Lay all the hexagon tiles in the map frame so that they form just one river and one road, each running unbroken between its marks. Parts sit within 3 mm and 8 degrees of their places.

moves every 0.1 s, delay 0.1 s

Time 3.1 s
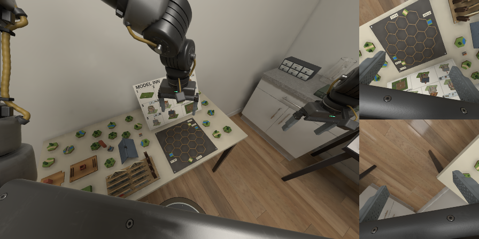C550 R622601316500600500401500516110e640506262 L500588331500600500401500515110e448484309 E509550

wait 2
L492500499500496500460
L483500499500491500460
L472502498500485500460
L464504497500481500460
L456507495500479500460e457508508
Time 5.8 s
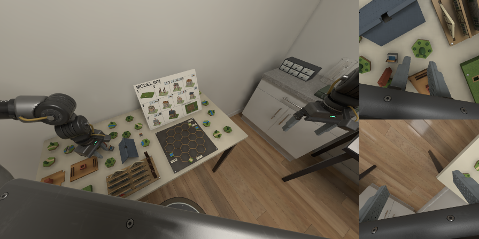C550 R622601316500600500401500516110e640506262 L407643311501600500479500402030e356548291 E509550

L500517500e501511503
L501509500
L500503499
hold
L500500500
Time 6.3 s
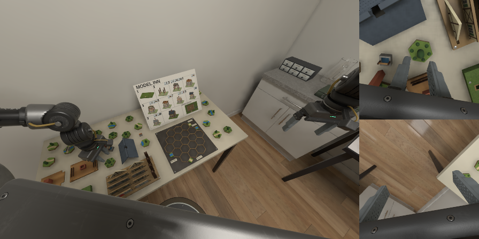C550 R622601316500600500401500516110e640506262 L406650310500600500482500402030e356553292 E509550

hold
hold
L499512498
L498524496e501515500
L498531496
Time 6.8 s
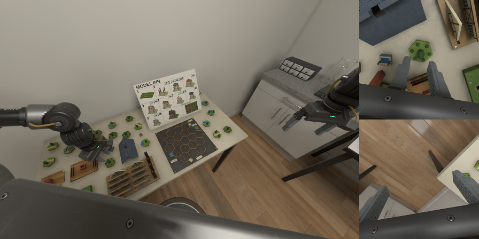C550 R622601316500600500401500516110e640506262 L406651310500600500482500402030e356553292 E509550

L499529499500500499470
L500520500
L501510500
hold
hold
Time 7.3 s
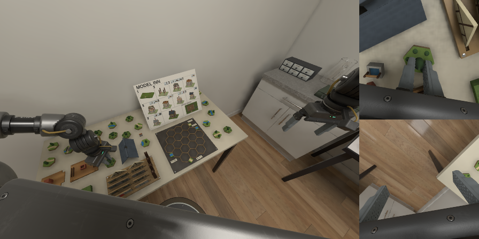C550 R622601316500600500401500516110e640507262 L405663309500600500482500402015e357560293 E509550

hold
hold
hold
L500494500500499500500
L500485500500497500500
L500473502500493500500
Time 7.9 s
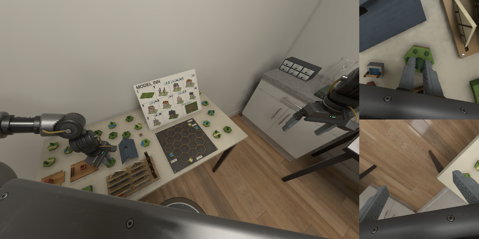C550 R622601316500600500401500516110e640507262 L406661309500600500482500402015e357559293 E509550

L502465504500489500500
L503457509500486500500
L505451514500486501500
L508447520500486501500e504475508
L511444525500486501500e509466514
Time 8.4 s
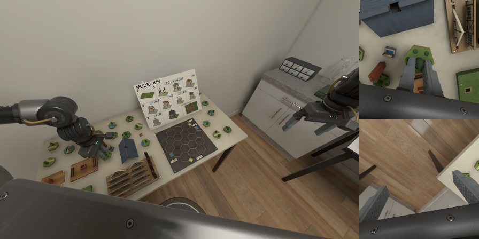C550 R622601316500600500401500516110e640507262 L407642313500600501501501400015e355553290 E509550

L513444528499485500500e515460517
L516445530499485500500e518455518
L519448531499485500500e523452519
L523449532500486500500e527451519
L528451531500486501500e532451520
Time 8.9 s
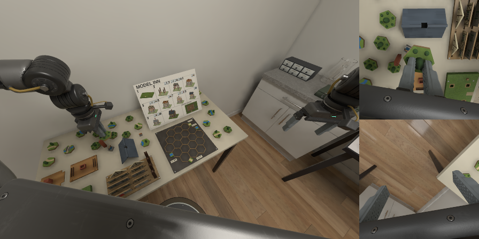C550 R622601316500600500401500516110e640506262 L414616326501600500526500403015e362534297 E509550

L533454528500486501500e535455520
L540457523500486500500e538459519
L545461518500486500500e542459517
L551465512500486500500e545461516
L555471506500486500500e546468516
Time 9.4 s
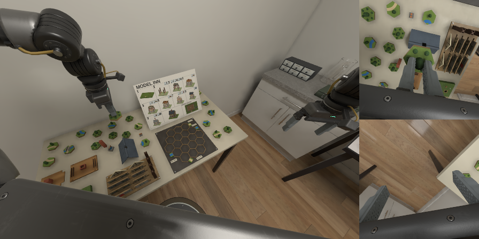C550 R622601316500600500401500516110e640506262 L432595338500600500548500412015e379512307 E509550

L559479500501486499500e546478517
L561487496501485500500e547484518
L561497492500485500500e549490520
L561505491500486499500e551496521
L560514491500486499500
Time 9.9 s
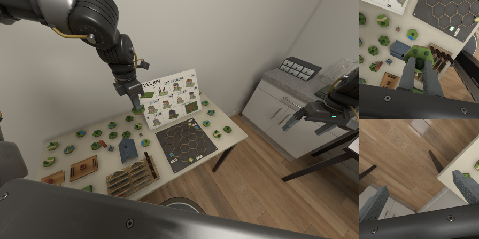C550 R622601316500600500401500516110e640506262 L461588337499600500568501426015e403501315 E509550

L558523491500486499500
L555530491500485499500
L552535491500486499500
L548540491500486500500
L545544491500486500500
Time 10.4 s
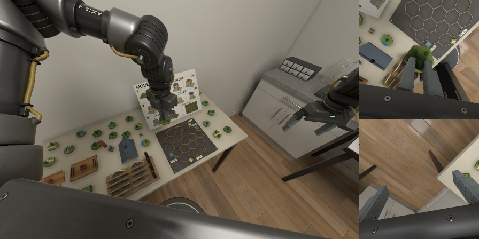C550 R622601316500600500401500516110e640506262 L487601333500600500583500444015e428507326 E509550

L542547491501485500500
L540549491501485499500
L537550491501486499500
L534551491500486499500
L532552491500486500500
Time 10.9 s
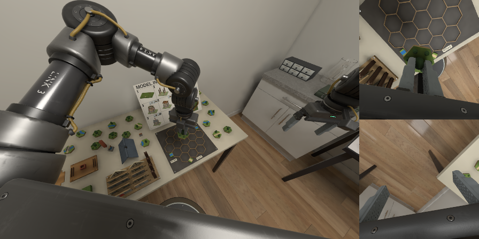C550 R622601316500600500401500516110e640506262 L507624328500600500594500465015e451524333 E509550

L529553492500485500500
L524549493501486500500
L518544494501486500500
L511537496501489500500
L506531498501492500500
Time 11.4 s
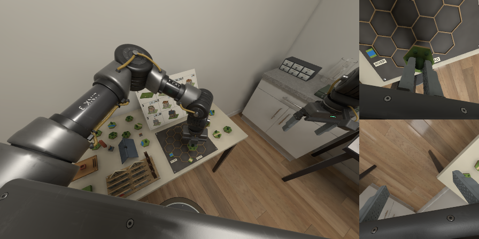C550 R622601316500600500401500516110e640506262 L519647324499600500599501489015e467545334 E509550

L502524500501496499500
L500517500500498499500
L499509500
hold
L500500500
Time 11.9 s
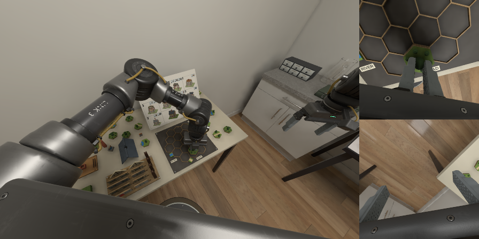C550 R622601316500600500401500516110e640506261 L521656324500600500600500494015e469554333 E509550

L500500500
hold
L500501498
L501502495500501500500
L501505494
L500506496
L500507498e505503499
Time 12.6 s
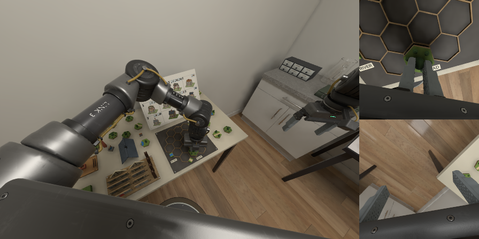C550 R622601316500600500401500516110e640506262 L521658323500600500600500493015e470555333 E509550

L500507500
L500507500
L500506500
L500505500
hold
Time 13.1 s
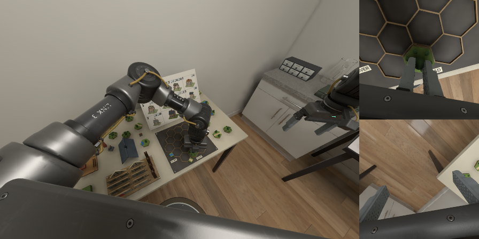C550 R622601316500600500401500516110e640506262 L521661322500600500600500493015e471557333 E509550

hold
L500501500500500500510
L500501500500500500509
hold
hold
hold
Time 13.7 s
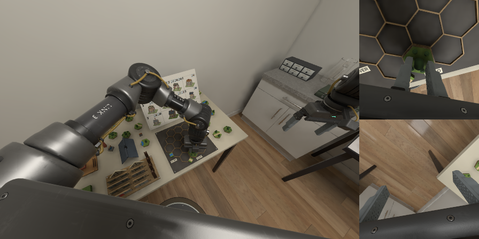C550 R622601316500600500401500516110e640506261 L521661322500600500600500493024e471557332 E509550

hold
L500493500
L498485500500499500500
L492479502500494500500
L483478504500487500504
L470483508500482500500
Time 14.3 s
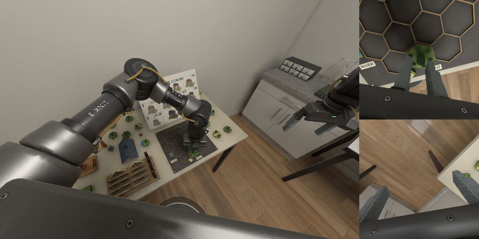C550 R622601316500600500401500516110e640506262 L519655323500600500600500498024e469554333 E509550

L458490511500480500500
L448497513500479500500
L443499514500479500500e445497508
L441500514499479500500e442495506
L442500514499479500500
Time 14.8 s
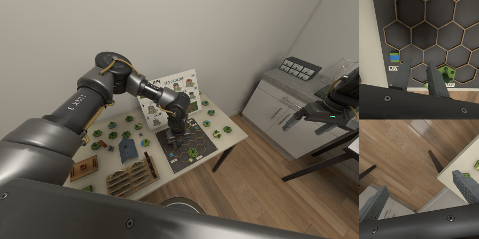C551 R622601316500600500401500516110e640507261 L497652328500600500595499531028e449552338 E509550

L441500514500479501500
L441500514500479501500
L444500514500479500500
L446500513500479500500
L451500512500479500500
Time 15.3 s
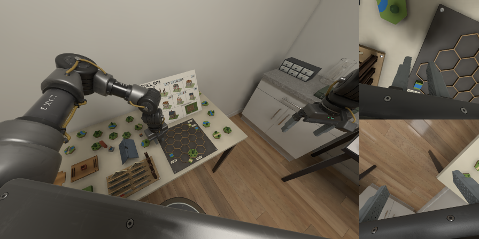C550 R622602316500600500401500516110e640507262 L470653335500600500578500562028e420552337 E509550

L457500510500479501500
L465500509500479501500e470498489
L471500507500480500500e475497490
L480501505500484500500
L488502503500489500500
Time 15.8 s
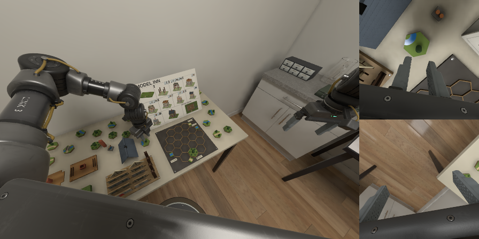C551 R622600316500600500401500516110e640506261 L451651340500600500553500585028e402550332 E509550

L494504501500494500500
hold
hold
hold
hold
L501511500
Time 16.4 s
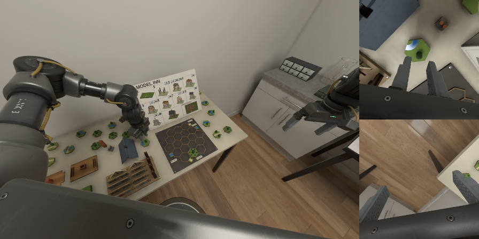C550 R622601316500600500401500516110e640506262 L449653340500600500546500589028e399551330 E509550

L502522500
L502529500
L501526501500500500473
L500517500
L500508499
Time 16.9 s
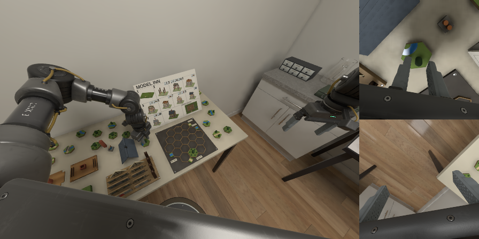C550 R622601316500600500401500516110e640506261 L450662340500600500546500589028e401558331 E509550

L500503500
L500501500
hold
hold
hold
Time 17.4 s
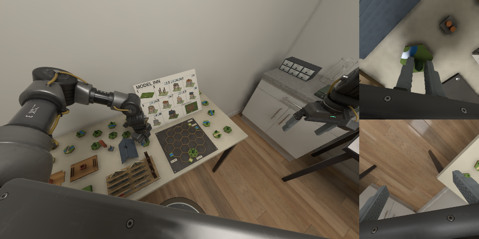C550 R622601316500600500401500516110e640506262 L450664340500600500546500589013e401559331 E509550

hold
hold
L500492500
L500484500500502500500
L503475500500510500500
L508471500500518501500
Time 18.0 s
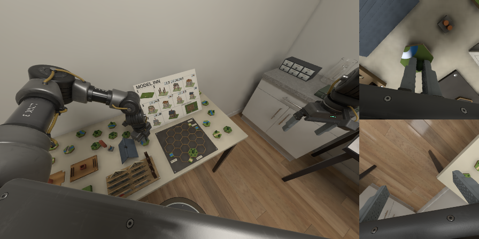C550 R622601316500600500401500516110e640506261 L450661340500600500548500588012e400557331 E509550

L519470500500523501500e517475507
L532473500500524500500e528477510
L545482499500524500500e540485513
L554490498500524500500e550491514
L558497496500524500500
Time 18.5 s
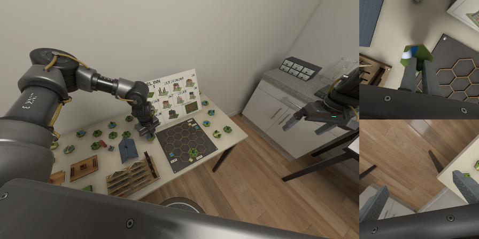C550 R622601316500600500401500516110e640506262 L464649340500600500577500564012e410547334 E509550

L560499496500524500500
L560500493500523500500
L559500492500523500500
L558500491500524499500
L558499490500524499500e558498495
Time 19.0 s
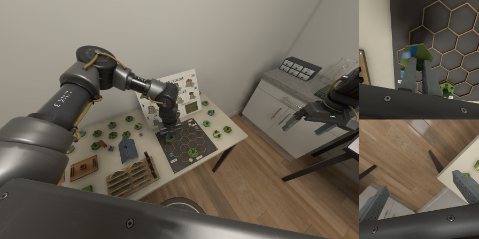C550 R622601316500600500401500516110e640506262 L492648337499600500596501529012e438548339 E509550

L558499488500524499500
L558499487500524500500
L556501486500524500500
L552502486500523500500
L545505487501523499500
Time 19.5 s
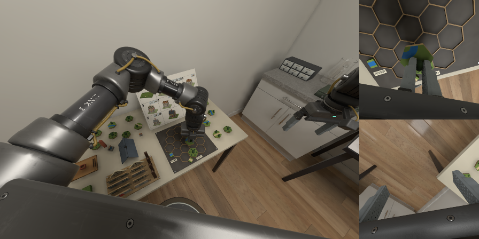C550 R622601316500600500401500516110e640506262 L519648332499600500599501489012e465547335 E509550

L538509488500523499500
L525516491500518499500
L514520495500512499500
L504520499
L501515500
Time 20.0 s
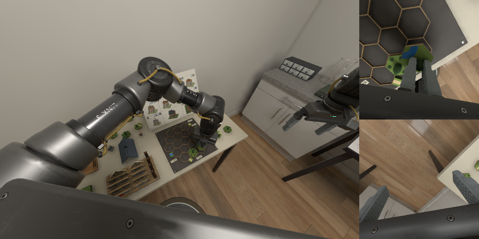C550 R622601316500600500401500516110e640506262 L533655327500600500592500461012e481551328 E509550

L499508500
hold
L500500500
hold
hold
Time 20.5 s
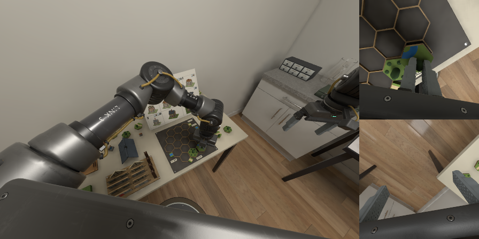C550 R622601316500600500401500516110e640506262 L533658327500600500592500460012e482554328 E509550

L499503500500501501500
L499506500
L500509500
L500509500
L500509500e500512500
L499507500e498512501
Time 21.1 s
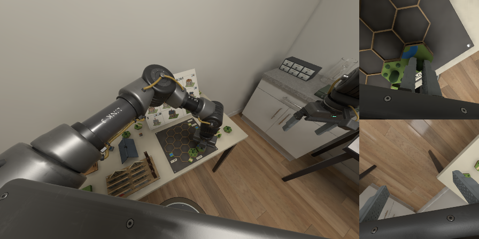C550 R622601316500600500401500516110e640506262 L533661327499600500591500460012e483557327 E509550

L499505500
hold
hold
hold
L500501500500500500510
L500501500500500500509
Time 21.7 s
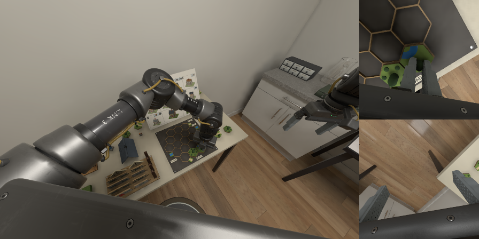C550 R622600316500600500401500516110e640506261 L533662327499600500592500460012e482559328 E509550

hold
hold
hold
hold
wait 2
L500492500
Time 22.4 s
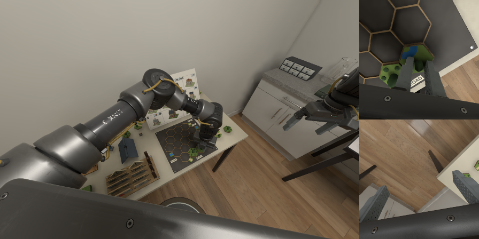C550 R622600316500600500401500516110e640506261 L533662327499600500592501460021e482559327 E509550

L499483500
L494473501500501499500
L487469502500502500510
L474469504500502500500
L461471507500502500500
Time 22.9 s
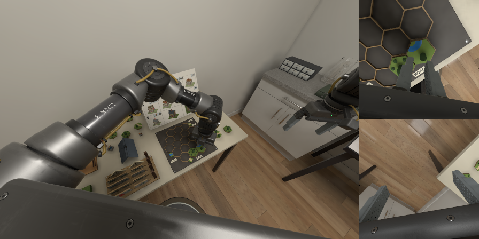C550 R622600316500600500401500516110e640506261 L530652328500600500591500458021e479553330 E509550

L449475510500502500500
L443479510
L440482511499502500500e442478512
L439485511499502500500
L438487511500502500500
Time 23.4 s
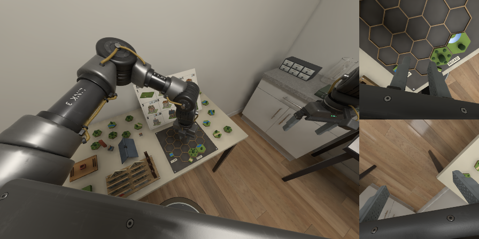C550 R622601316500600500401500516110e640506261 L505642332500600500589500455031e456542336 E509550

L437490510500502501500
L437491511500502501500
L438494511499502501500
L438497511499502500500e442492490
L438499511500502500500
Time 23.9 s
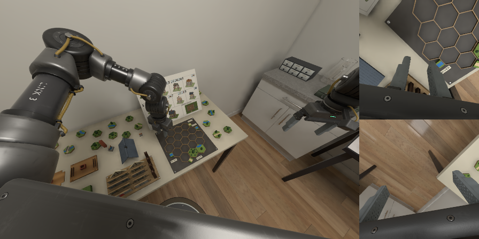C550 R622601316500600500401500516110e640506262 L476638338500600500588500452031e426537337 E509550

L437500511500502500500
L437499511500502500500
L437500511500502500500
L438500511500502501500e446509476
L438500512500502501500e450508474
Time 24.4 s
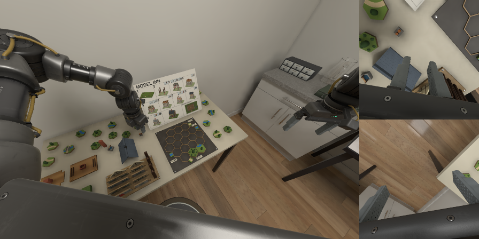C550 R622600316500600500401500516110e640506261 L445637343501600500586500449031e398535328 E509550

L438500511500502501500e453510472
L437500511500502500500e456513470
L437500511500502500500e459511469
L439503511500502500500e468507473
L443507510500502500500
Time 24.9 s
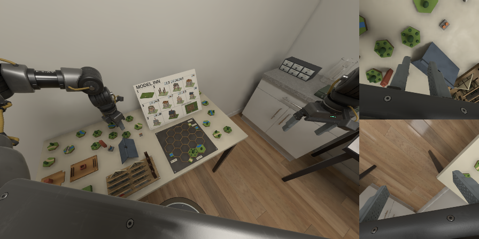C550 R622601316500600500401500516110e640506262 L416638349500600500584500446031e376541315 E509550

L452517509500502501500
L462525507500502501500e488520490
L473529505501502501500
L481526503501502500500
L488521502501502500500
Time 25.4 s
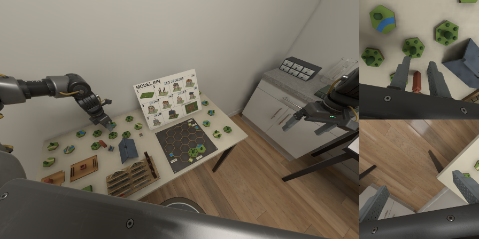C550 R622601316500600500401500516110e640506261 L396647352500600500582500443031e367547307 E509550

L493515501
L497508501
L499503500
hold
hold
L501509500
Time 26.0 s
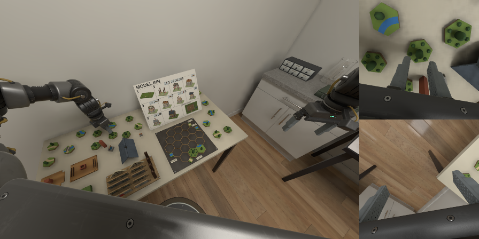C550 R622601316500600500401500516110e640506262 L393653352500600500582500442031e367551307 E509550

L501519501
L501526501
L500523501500500500470
L500516500
L500508500
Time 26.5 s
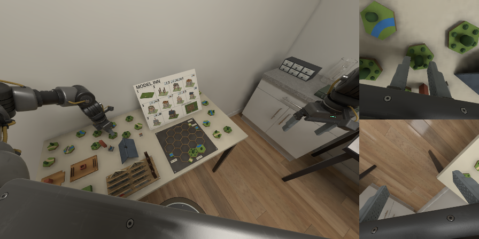C550 R622601316500600500401500516110e640506261 L394661353500600500582500442031e369555309 E509550

hold
hold
hold
hold
hold
hold
